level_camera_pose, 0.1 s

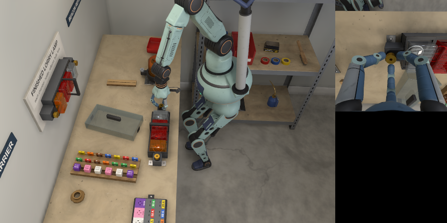R -32 1251 1133, -1 100 0, -54 0 -84, 30, tips 0 -23 146, 20 12 147, -20 11 146. Base. Camera 1323, 0 76 65, 100 0 0
R492813533499600500446500416030t500500500i500500500m500500500 B500500500

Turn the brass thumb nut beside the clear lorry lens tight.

R492813533499600500446500416023t500504501i495497500m504498500
